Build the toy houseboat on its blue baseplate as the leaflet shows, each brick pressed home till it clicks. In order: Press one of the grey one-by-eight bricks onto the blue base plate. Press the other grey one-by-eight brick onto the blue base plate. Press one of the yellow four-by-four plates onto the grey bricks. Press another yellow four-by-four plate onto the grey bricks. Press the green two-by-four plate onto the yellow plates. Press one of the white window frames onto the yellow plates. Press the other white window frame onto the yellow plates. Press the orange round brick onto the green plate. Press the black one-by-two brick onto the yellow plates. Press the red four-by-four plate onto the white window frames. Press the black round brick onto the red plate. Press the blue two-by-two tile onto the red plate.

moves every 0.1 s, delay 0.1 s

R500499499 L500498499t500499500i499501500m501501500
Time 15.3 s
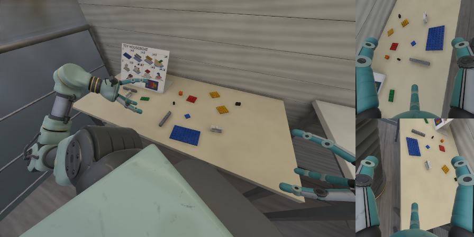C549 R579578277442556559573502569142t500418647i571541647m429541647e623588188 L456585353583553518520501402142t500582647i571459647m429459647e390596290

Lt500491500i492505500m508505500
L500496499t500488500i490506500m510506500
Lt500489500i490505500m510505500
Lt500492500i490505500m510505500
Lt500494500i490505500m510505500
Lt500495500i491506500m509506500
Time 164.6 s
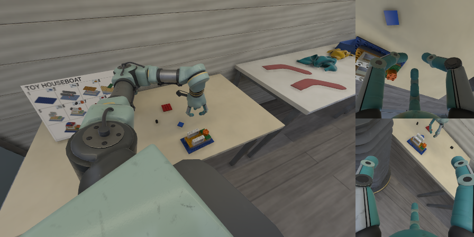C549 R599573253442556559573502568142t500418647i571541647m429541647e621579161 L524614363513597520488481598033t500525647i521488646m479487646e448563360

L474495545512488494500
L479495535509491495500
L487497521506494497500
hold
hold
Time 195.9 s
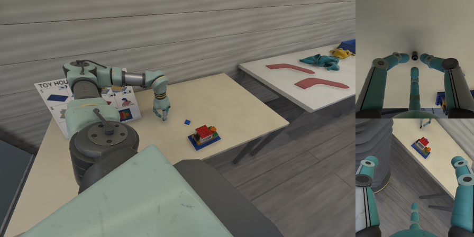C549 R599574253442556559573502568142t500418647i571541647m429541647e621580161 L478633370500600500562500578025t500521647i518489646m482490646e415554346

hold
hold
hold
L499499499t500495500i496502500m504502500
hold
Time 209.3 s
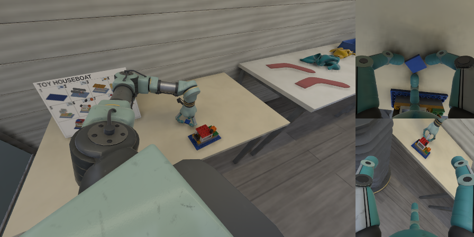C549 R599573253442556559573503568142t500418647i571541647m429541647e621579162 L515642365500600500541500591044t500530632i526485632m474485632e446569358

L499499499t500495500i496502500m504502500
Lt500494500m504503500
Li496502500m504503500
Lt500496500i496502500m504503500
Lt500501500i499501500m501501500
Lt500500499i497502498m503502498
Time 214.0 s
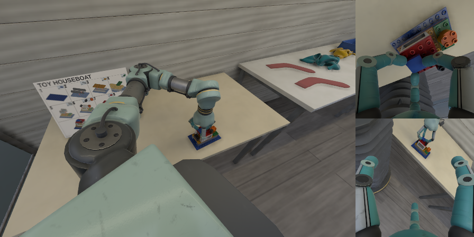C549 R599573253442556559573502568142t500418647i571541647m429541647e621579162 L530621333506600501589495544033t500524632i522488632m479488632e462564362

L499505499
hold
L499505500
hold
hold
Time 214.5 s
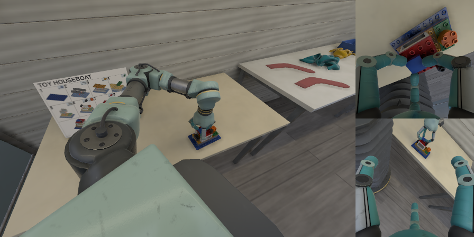C549 R599573254442556559573502568142t500418647i571541647m429541647e621579162 L530622334506600501589494544033t500524631i522488631m479488631e462564362

hold
L498499499
L498495499
L498494499
Lt500499500
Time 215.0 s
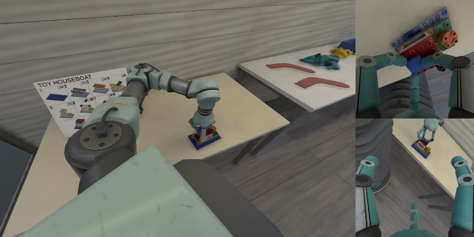C549 R599573253442556559573503568142t500418647i571541647m429541647e621579162 L530621333505600501589495544032t500524632i522488632m479488631e462564362

hold
hold
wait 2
L500499500501501500500
L500500500502502499500
hold
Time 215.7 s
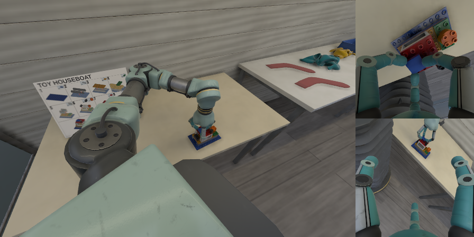C549 R599573253442556559573503568142t500418647i571541647m429541647e621579162 L529621333506600501590495544032t500524632i522488632m479488631e462563362

L500501500
hold
L499501499
L499502499
L499502499
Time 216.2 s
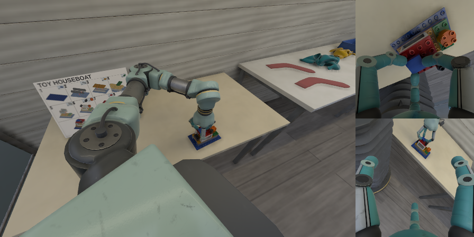C549 R599573253442556559573503568142t500418647i571541647m429541647e621579162 L530621333506600502590493543032t500524632i522488632m479488631e462564362

L499503499t500498499i494502498m505502498
L499504499
hold
L499504500
hold
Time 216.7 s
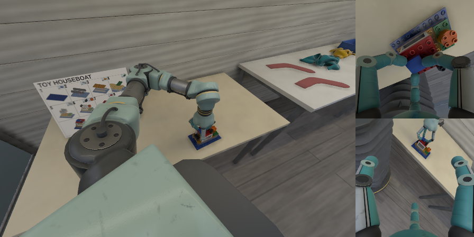C549 R599573254442556559573502568142t500418647i571541647m429541647e621579162 L530622334507600503590493543032t500524631i522488631m479489631e462564362

hold
L499501499t500497499i493503497m507503497
L499498499t500496499i492504497m508504497
Lt500499499i497501499m503501499
Lt500501500i501500500m499499500
L499498499t500502500i502499500m498498500
Lt500502500
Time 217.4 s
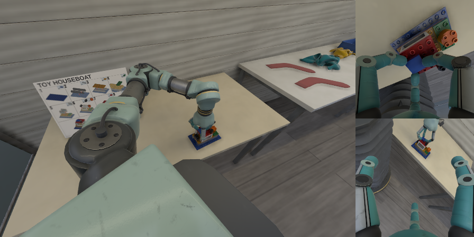C549 R599573253442556559573502569142t500418647i571541647m429541647e621579162 L530622333506600502590493543035t500525631i524488632m478488632e462564362

L499498500m499499500
L499498500
L499493500
L499488500t500496501i497500501m503501501
Lt500489501i490504501m510505501
Li490505501
L499499500t500501500i499501499m501501499
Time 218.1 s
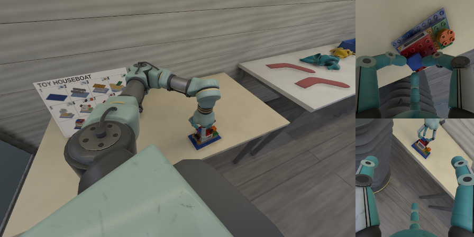C549 R599573253442556559573502568142t500418647i571541647m429541647e621579162 L530619333506600502590493543025t500519632i519489633m482490633e462562362

L499501500t500497497i493504495m507504495
L499502500t500499500i497502500m503502500
L499502500
L500502500t500501501i501500501m500500501
L500503500t500494497i493504495m508504495
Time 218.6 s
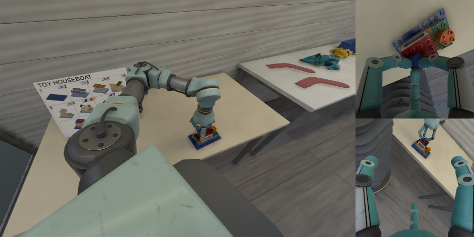C549 R599573253442556559573503568142t500418647i571541647m429541647e621579162 L530619334506600502590493543014t500516632i513493632m488493632e462562362

L499505499t500498501i499500501m500500501
L499508499t500498499i496502498m504502498
L499509499t500502502i503498503m496498503
L499511499m496498503
L499511499t500502503i504498504m494497504
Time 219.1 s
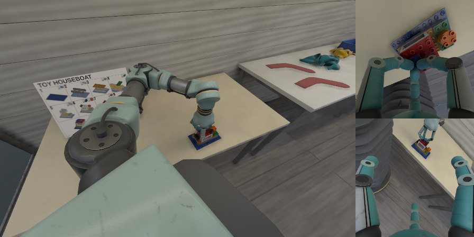C549 R599573253442556559573502568142t500418647i571541647m429541647e621579162 L530622334507600503590493543007t500513630i509494630m491495630e462564362

Li505497505m494497505
Lt500503504i506497506m493496506
Li506496506m492496506
Li507496507m491496507
Lt500504504i508496507m490495507
L498506499t500505505i508496508m490495508
L498503499i509495508m489495508
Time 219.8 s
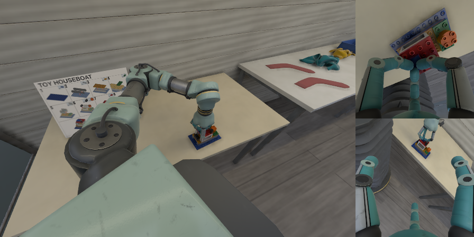C549 R599573254442556559573502568142t500418647i571541647m429541647e622579162 L530622334507600503590493543008t500513631i510494630m490494630e462564362

L498499499t500506505i510495508m489495508
L498496500i510495507m489495507
L498493500t500507503i511494506m488494506
L498489500t500504500i510495504
L498482499501500500500t500499497m493496502
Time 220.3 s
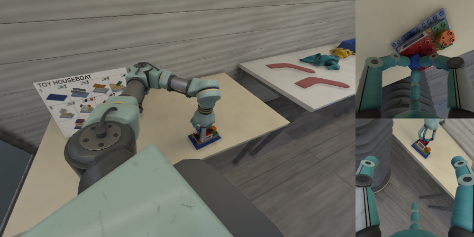C549 R599573253442556559573503568142t500418647i571541647m429541647e621579162 L530620334506600502590493543026t500520636i518490636m480490636e462563362

L498473499503500498500t500497497i500500499m502500498
L498461499505501496500t500497498i494503496m507503496
L498450499508501494500i493504495m508504495
L499443500510502492500t500509500i503498497m497498497
L499440502512502491500t500516502i513492502m487493502
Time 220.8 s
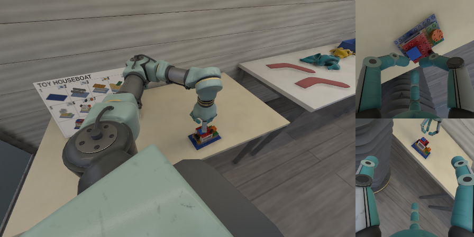C549 R599573253442556559573502569142t500418647i571541647m429541647e621579162 L530603334512599510590484541024t500519633i517490633m483490633e462553362

L502447505511502492500t500518506i515491507m485491507
L506458509509501493500t500512506i511494506
L508474509506501495500i505497503m495497503
L506486507t500504502
Lt500501500
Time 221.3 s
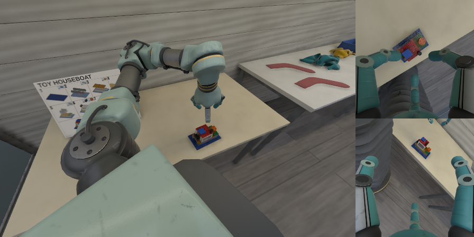C549 R599573253442556559573502568142t500418647i571541647m429541647e621579162 L532587337522595522589471536059t500538640i532482640m468481640e461544362

L500498501501500500500t500501501
Lt500499499
L499499499
hold
hold
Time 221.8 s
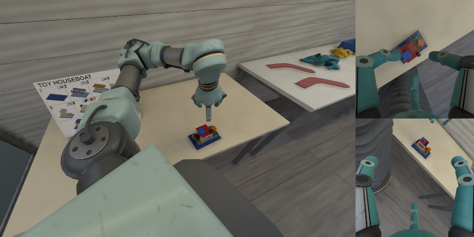C549 R599573253442556559573502568142t500418647i571541647m429541647e621579162 L532587338522595523589471536059t500538639i533481640m467481639e462544362

hold
hold
hold
hold
hold
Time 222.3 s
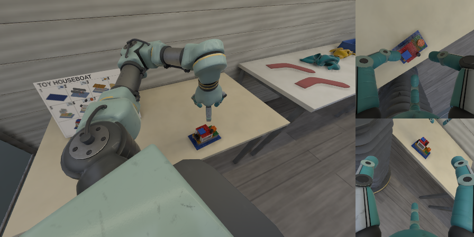C549 R599573253442556559573502568142t500418647i571541647m429541647e621579162 L532587338522595523589471536059t500538639i533481640m467481639e462544362

hold
hold
hold
hold
hold
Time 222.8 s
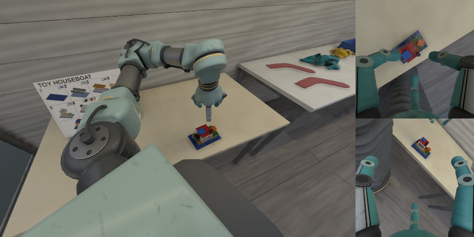C549 R599573253442556559573502568142t500418647i571541647m429541647e621579162 L532587338522595523589471536059t500538639i533481640m467481639e462544362

done
